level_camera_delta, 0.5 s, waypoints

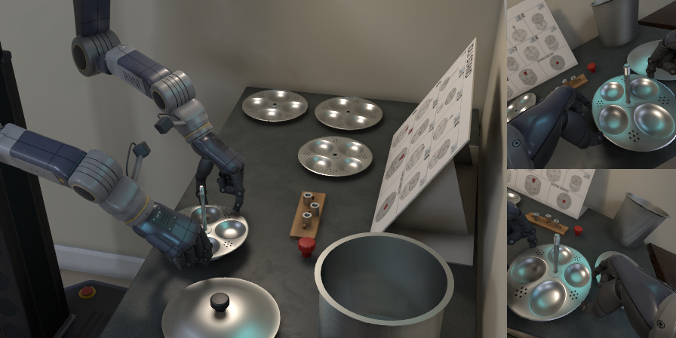R -141 843 993, 9 96 26, 95 0 -32, 34, tips 13 14 124, 14 81 125, 6 43 73, -10 41 65, -21 39 59. L -88 844 1148, -9 96 -26, -95 0 32, 34, tips 15 -13 125, 15 -80 126, 6 -43 74, -10 -40 66, -21 -39 60. Base. Camera 884, -1 55 83, 100 3 0

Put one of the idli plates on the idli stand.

R499501498500500500498t502501500i501499500m500500500r500500499l500500500 L501499503499500500498t504498500i501501500m500500500l500500500 B500500500
